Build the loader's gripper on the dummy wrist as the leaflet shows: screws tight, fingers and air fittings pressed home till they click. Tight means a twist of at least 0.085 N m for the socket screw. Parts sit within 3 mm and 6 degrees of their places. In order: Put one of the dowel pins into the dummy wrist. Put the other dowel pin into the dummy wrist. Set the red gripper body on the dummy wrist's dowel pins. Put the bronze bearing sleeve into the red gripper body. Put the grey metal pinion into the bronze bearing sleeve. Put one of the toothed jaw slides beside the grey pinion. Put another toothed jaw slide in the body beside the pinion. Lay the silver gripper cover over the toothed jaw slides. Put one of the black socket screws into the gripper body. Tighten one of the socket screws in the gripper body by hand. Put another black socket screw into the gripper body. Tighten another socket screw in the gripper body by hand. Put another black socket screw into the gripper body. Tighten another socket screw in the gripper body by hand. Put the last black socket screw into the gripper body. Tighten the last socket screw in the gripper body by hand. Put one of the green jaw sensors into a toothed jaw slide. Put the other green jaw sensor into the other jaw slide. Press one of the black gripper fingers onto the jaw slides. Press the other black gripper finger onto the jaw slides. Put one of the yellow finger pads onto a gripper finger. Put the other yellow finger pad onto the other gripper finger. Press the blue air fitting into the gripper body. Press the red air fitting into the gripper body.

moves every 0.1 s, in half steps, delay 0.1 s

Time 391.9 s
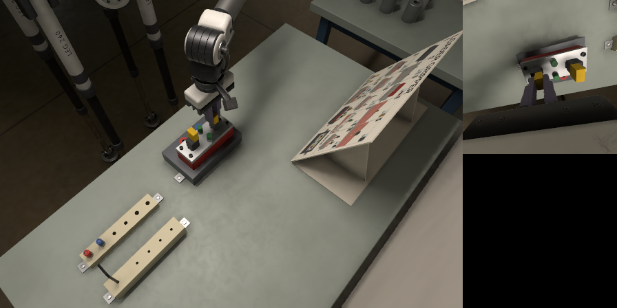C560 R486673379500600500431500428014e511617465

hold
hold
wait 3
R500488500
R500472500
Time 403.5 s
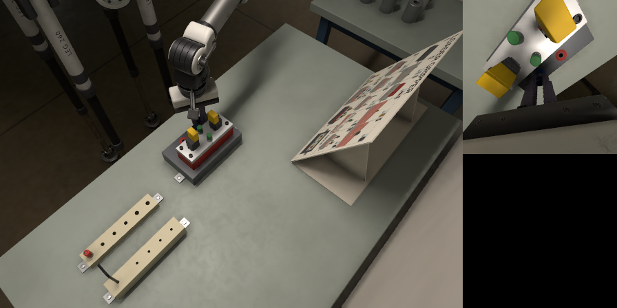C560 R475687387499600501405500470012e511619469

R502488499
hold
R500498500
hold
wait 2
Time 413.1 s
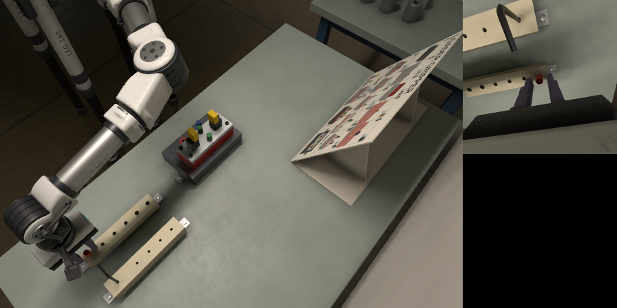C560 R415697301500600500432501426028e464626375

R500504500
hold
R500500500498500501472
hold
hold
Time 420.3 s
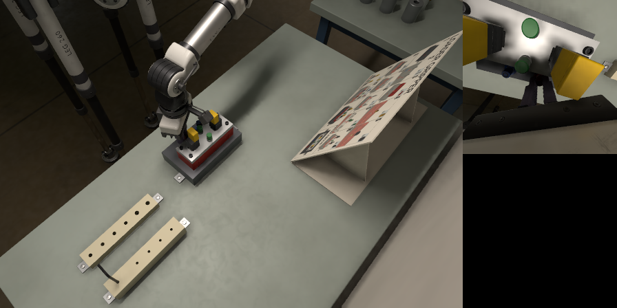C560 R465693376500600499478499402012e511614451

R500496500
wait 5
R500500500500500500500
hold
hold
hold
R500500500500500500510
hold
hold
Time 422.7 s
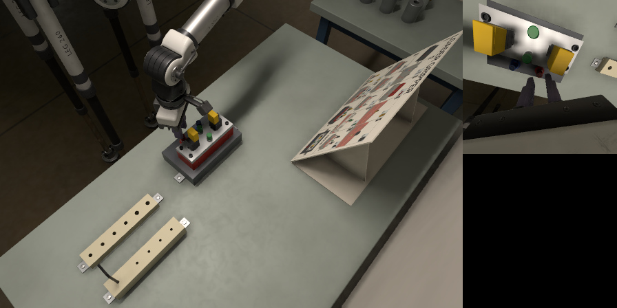C560 R465682376500600499478499402022e510609453

R493408511
R488420522501498502540
R480430536503498501540e499498524
R476436545502500499540e502512527
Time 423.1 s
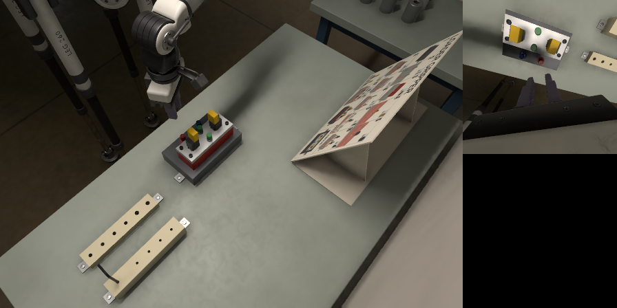C560 R463664378500600499479499402022e507600458

R472448550500500500540
R474460546500500500540
R479472539500500500540
R485482526501500502539
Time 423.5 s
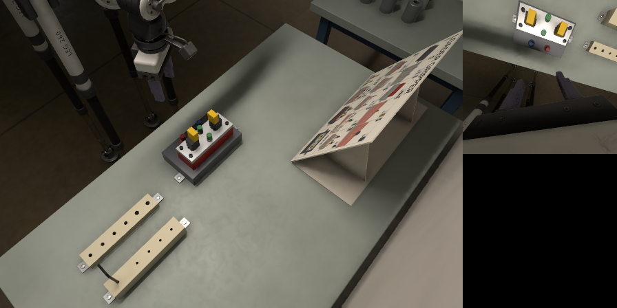C560 R458652389500600499479499402079e507600465

R492490514
hold
hold
hold
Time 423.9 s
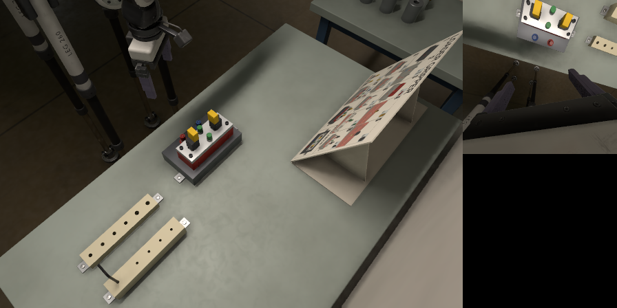C560 R457650391500600499479499402110e506600467

hold
hold
hold
hold
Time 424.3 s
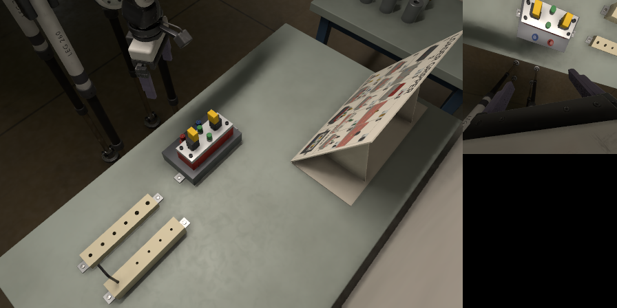C560 R457650391500600500479500402110e506600467

hold
hold
hold
hold
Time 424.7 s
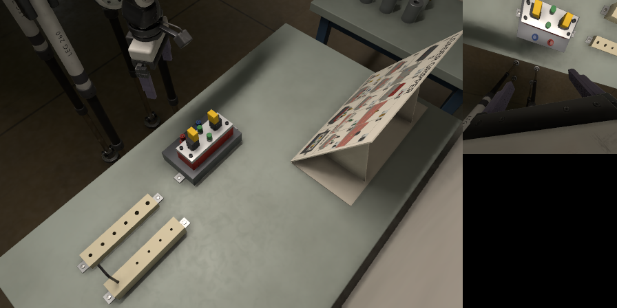C560 R457650391499600500479500402110e506600467

done
